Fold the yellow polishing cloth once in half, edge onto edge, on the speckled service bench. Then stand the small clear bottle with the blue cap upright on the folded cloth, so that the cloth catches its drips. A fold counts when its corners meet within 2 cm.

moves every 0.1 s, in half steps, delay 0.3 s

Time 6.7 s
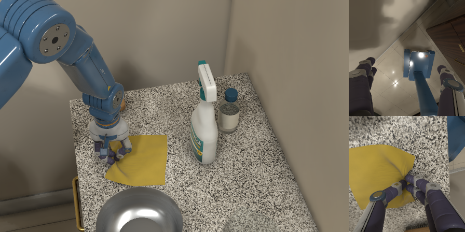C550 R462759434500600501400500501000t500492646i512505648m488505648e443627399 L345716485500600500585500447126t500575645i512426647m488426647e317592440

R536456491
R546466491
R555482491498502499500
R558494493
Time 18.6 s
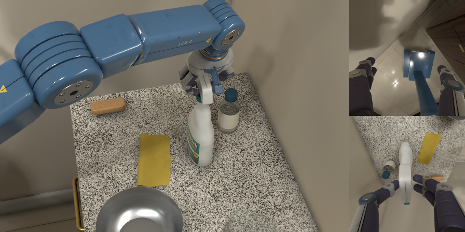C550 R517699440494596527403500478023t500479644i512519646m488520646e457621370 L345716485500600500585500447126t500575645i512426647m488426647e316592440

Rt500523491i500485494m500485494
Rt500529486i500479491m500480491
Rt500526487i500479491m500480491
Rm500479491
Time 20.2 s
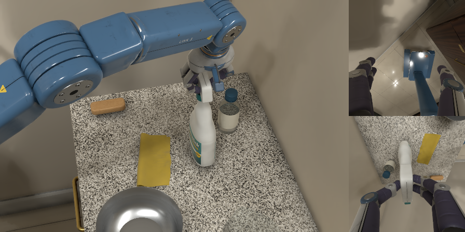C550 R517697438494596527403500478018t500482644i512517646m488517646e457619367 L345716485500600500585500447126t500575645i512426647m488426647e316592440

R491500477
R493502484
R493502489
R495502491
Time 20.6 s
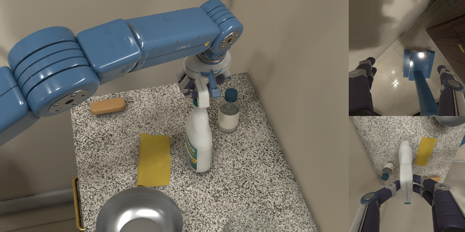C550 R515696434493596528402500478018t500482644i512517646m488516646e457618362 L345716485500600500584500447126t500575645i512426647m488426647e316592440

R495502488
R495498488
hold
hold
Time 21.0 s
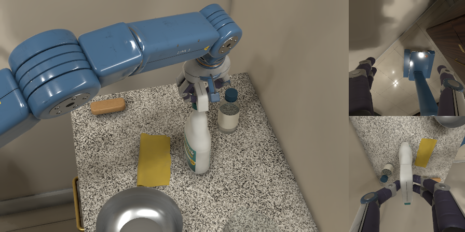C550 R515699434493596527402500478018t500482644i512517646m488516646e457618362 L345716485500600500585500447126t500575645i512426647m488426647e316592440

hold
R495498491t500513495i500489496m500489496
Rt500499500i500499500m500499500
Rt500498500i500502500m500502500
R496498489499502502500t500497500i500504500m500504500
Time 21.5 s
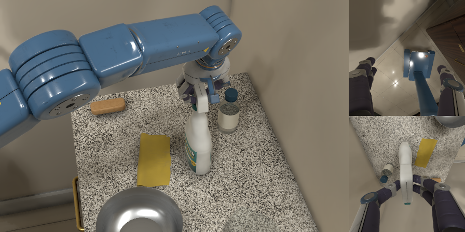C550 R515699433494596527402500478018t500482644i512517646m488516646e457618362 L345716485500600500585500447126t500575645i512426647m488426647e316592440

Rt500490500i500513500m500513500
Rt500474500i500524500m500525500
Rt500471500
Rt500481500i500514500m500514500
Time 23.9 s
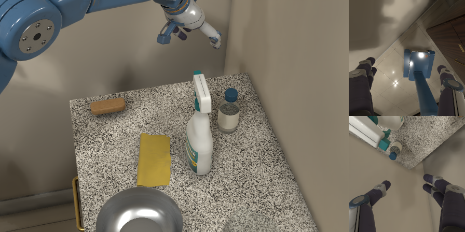C550 R516689467538587531424510564069t500456646i512542646m488542646e442611384 L345716485500600500585500447126t500575645i512426647m488426647e317592440

R507576511510550491500
R510574501512550489500
R512576486512548489500
R513576472510548491500
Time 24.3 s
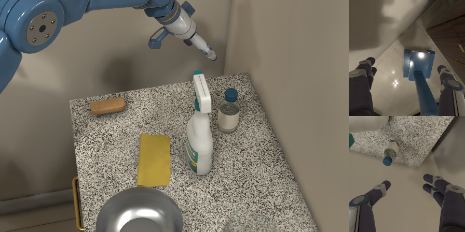C550 R517703475552583521450510586069t500456646i512542646m488542646e439620397 L345716485500600500585500447126t500575645i512426647m488426647e316592440

R515572460509546492500
R516564453509542492500
R514548452506534492500
R509538455505528494500
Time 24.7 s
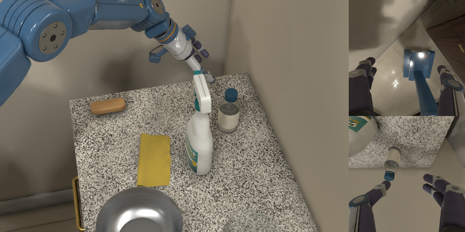C550 R521720472562578506483505598069t500456646i512542646m488542646e439633406 L345716485500600500585500447126t500575645i512426647m488426647e316592440

R502524463503518497500
hold
R491506482497504500500
R490504484497502500500
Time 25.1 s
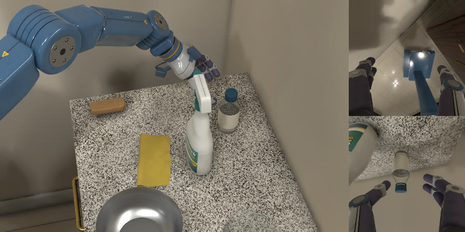C550 R525729466565576496506500600069t500456646i512542646m488542646e441642408 L345716485500600500585500447126t500575645i512426647m488426647e316592440

hold
hold
hold
R488506483
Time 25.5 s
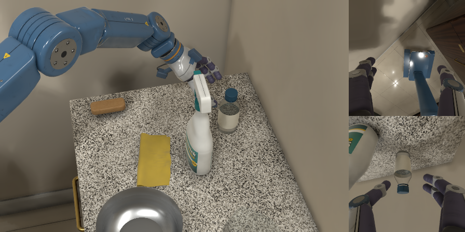C550 R526730465566575495508500600069t500456646i512542646m488542646e442643409 L345716485500600500585500447126t500575645i512426647m488426647e316592440

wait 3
R503514474
R518522466
R526532462
R524536462496500502500
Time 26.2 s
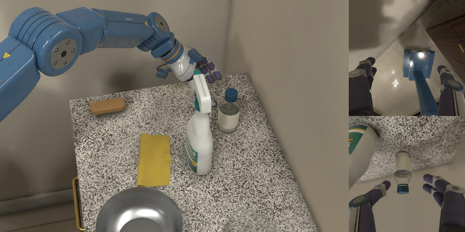C550 R526730465565575495508500600069t500456646i512542646m488542646e442644408 L345716485500600500585500447126t500575645i512426647m488426647e316592440

R517540464
R506538468
R496534471496502502500
R489528473
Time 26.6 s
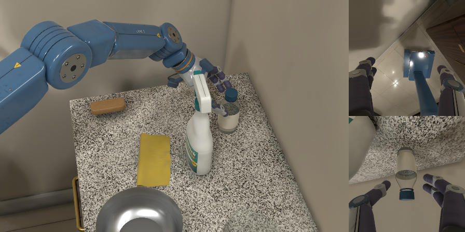C550 R533736462565576494508500600069t500456646i512542646m488542646e445650407 L345716485500600500584500447126t500575645i512426647m488426647e316592440

R483520473
R481514473
hold
hold
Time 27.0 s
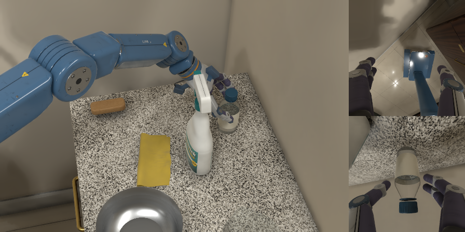C550 R536740461565576494509501600069t500456646i512542646m488542646e447658407 L345716485500600500585500447126t500575645i512426647m488426647e316592440

hold
hold
R477510471
R477508471
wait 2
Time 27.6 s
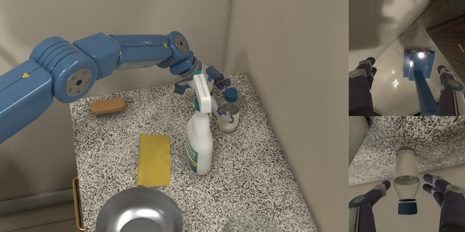C550 R536740461565576494509500600069t500456646i512542646m488542646e447659407 L345716485500600500585500447126t500575645i512426647m488426647e316592440

hold
R477520471t500512500i500488500m500488500
R477524471
R477520471t500512500i500488500m500488500
Rt500503499i500498500m500498500
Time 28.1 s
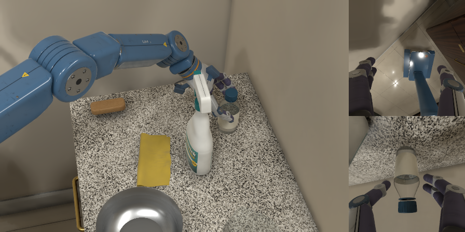C550 R536740461565576494509500600069t500456646i512542646m488542646e447658407 L345716485500600500585500447126t500575645i512426647m488426647e316592440

Rt500511497i500493499m500493499
Rt500521494i500485497m500486497
Rt500526492i500480495m500481495
Rt500524492
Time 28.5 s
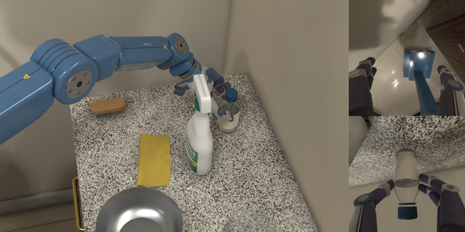C550 R536742461565576494509500600049t500466646i512533647m488532647e447660407 L345716485500600500585500447126t500575645i512426647m488426647e316592440

R476508472t500526491i500477494m500479494
R468498479t500525492i500478494m500480495
R455486486t500524492
R433470499497498500500i500479494m500481495
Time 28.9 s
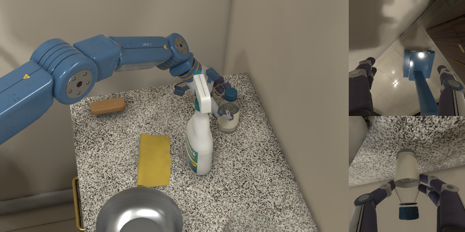C550 R536742461565576494509500600044t500470645i512532646m488530646e447660407 L345716485500600500585500447126t500575645i512426647m488426647e316592440

R414464509497498500500
R403462508498496499500t500523493i500480495m500482496
R400474492498494499500
R401486472499494502500
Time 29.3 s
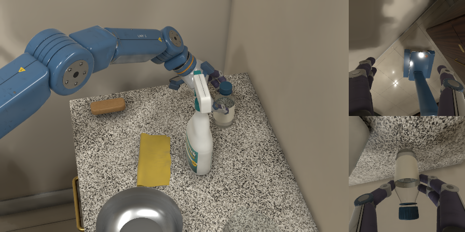C550 R532737464566575495508500600044t500470645i512532646m488530646e444653409 L345716485500600500585500447126t500575645i512426647m488426647e316592440

R408490455499494502500t500522493
R416488441500492500500
R424492426500492500500
R436498418500492500500
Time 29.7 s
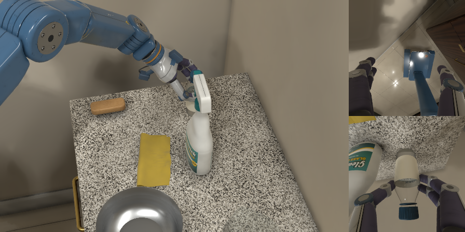C550 R512731466566575498504499600044t500469645i512531646m488530646e435635410 L345717485500600500585500447126t500575645i512426647m488426647e317592440

R444504411500492500500
R450510407500492500500
R459520409499492502500
R471536429497494500500
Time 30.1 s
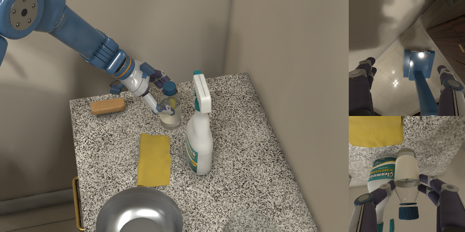C550 R495730451566575503496499600044t500469645i512531646m488530646e428618404 L345716485500600500585500447126t500575645i512426647m488426647e317592440

R481548451
R489546473
R496534486500500500500
R498516493
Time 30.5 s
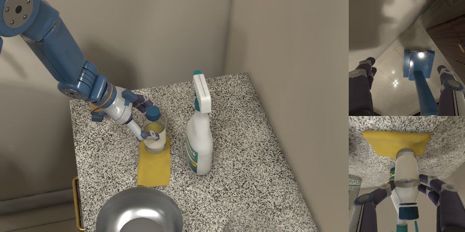C550 R488734437566575507491499600044t500469645i512531646m488530646e431615400 L345716485500600500585500447126t500575645i512426647m488426647e316592440

hold
hold
R498500493t500511497i500490498m500491498
Rt500500499i500499500m500499500
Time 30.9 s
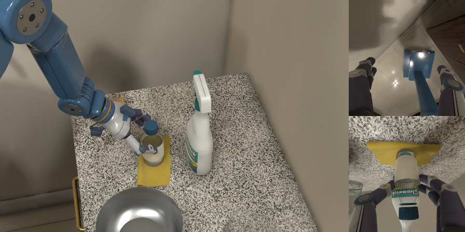C550 R487742434566575507491499600044t500469645i512531646m488530646e433620402 L345716485500600500585500447126t500575645i512426647m488426647e316592440

Rt500498500i500502500m500502500
Rt500497500i500504500m500504500
R498500493t500491500i500510500m500511500
Rt500486500i500514500m500515500
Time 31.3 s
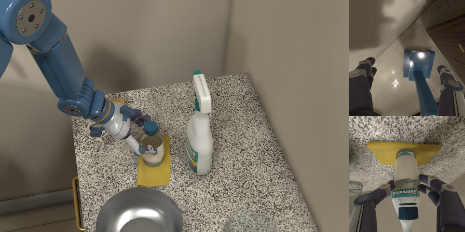C550 R487742434566575507491499600047t500467645i512532647m488531647e433620402 L345716485500600500585500447126t500575645i512426647m488426647e316592440

Rt500490500i500509500m500511500
Ri500504500m500505500
hold
hold
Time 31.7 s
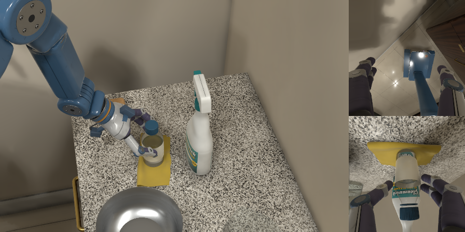C550 R487742434566575507491499600064t500459645i512541647m488540647e433620402 L345716485500600500585500447126t500575645i512426647m488426647e316592440

R492492494
R485480493
R470456493
R451428490
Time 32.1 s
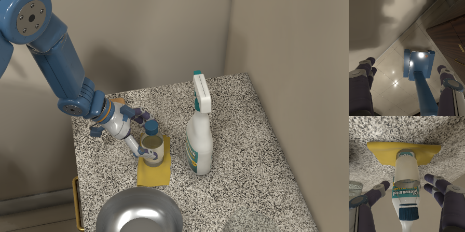C550 R487742434566575507491499600073t500454645i512545647m488545647e433620402 L345716485500600500585500447126t500575645i512426647m488426647e316592440

R442410488
R442406488
R451412490
R458424491
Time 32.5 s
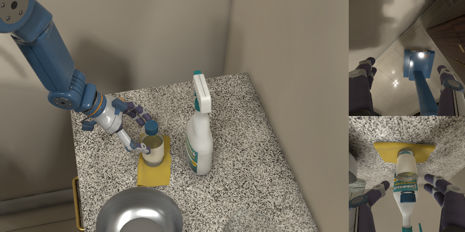C550 R481733434566575507490499600073t500454645i512545647m488545647e425612402 L345716485500600500584500447126t500575645i512426647m488426647e317592440

R470444496
R484472497
hold
hold
